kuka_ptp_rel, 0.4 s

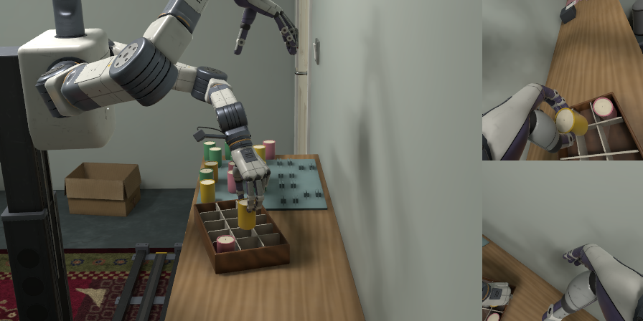R joints 112 52 -67 102 -97 103 -132, 519 -247 549, 0 0 -100, 100 0 0, 96, tips 15 -12 123, 21 106 124, 4 106 125, -13 107 122, -28 104 102. L joints 72 5 -89 89 59 -54 24, 478 -182 152, -1 0 -100, -43 90 0, 39, tips 15 -18 124, 24 -72 125, 7 -72 126, -10 -42 56, -22 -41 51. Torso joints 784. Base. Camera 393 -1598 786, 5 94 -34, 100 -6 -2

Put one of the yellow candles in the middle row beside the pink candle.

R: PTP_REL {A1 -0.10, A2 0.06, A3 -0.03, A4 0.14, A5 -0.04, A6 -0.08, A7 0.07}
L: PTP_REL {A1 0.11, A2 -3.38, A3 -0.81, A4 -3.72, A5 0.08, A6 0.86, A7 0.16}
L: GRIP(24.9)
SET_torso({t1 1.0})
